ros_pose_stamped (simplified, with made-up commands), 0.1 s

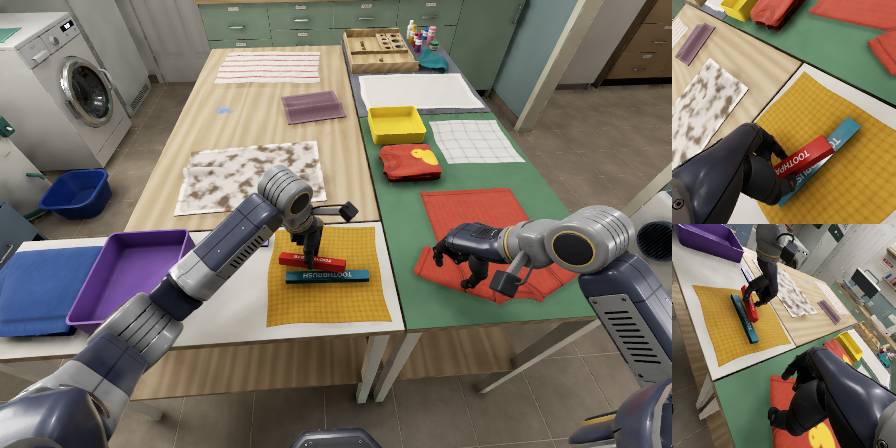R 400 -239 125, 0 0 -100, 82 57 0, 28, tips 15 17 124, 15 76 125, 7 44 74, -10 40 66, -22 39 59. L 493 29 48, -37 5 -93, -91 21 37, 10, tips 15 -29 124, 16 -63 125, 7 -46 63, -10 -43 56, -22 -42 51. Base. Camera 111 -5 620, 65 -3 -76, -5 -100 0
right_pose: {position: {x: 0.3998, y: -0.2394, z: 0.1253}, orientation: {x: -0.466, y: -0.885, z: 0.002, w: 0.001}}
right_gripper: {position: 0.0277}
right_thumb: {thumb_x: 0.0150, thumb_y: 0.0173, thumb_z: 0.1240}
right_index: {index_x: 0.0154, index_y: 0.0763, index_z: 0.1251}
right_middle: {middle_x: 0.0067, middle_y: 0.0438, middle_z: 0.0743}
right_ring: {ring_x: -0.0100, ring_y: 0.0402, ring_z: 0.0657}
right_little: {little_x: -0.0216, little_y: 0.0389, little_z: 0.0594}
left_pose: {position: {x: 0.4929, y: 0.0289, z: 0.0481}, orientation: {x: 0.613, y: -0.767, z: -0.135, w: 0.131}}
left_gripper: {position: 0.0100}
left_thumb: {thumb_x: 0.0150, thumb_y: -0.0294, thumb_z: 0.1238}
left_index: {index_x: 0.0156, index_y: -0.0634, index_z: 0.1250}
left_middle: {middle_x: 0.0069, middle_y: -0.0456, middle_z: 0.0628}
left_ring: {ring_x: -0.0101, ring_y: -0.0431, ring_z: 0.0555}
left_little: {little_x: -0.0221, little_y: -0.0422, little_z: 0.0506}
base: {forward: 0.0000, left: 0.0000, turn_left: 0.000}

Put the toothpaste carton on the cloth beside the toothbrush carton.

right_pose: {position: {x: 0.3998, y: -0.2397, z: 0.1252}, orientation: {x: -0.466, y: -0.885, z: 0.002, w: 0.001}}
right_gripper: {position: 0.0275}
right_thumb: {thumb_x: 0.0152, thumb_y: 0.0173, thumb_z: 0.1240}
right_index: {index_x: 0.0150, index_y: 0.0766, index_z: 0.1250}
right_middle: {middle_x: 0.0067, middle_y: 0.0439, middle_z: 0.0739}
right_ring: {ring_x: -0.0100, ring_y: 0.0402, ring_z: 0.0655}
right_little: {little_x: -0.0213, little_y: 0.0389, little_z: 0.0593}
left_pose: {position: {x: 0.5027, y: 0.0040, z: 0.0451}, orientation: {x: 0.659, y: -0.722, z: -0.149, w: 0.148}}
left_gripper: {position: 0.0000}
left_thumb: {thumb_x: 0.0161, thumb_y: -0.0398, thumb_z: 0.1212}
left_index: {index_x: 0.0163, index_y: -0.0532, index_z: 0.1221}
left_middle: {middle_x: 0.0069, middle_y: -0.0448, middle_z: 0.0635}
left_ring: {ring_x: -0.0102, ring_y: -0.0434, ring_z: 0.0554}
left_little: {little_x: -0.0217, little_y: -0.0422, little_z: 0.0505}
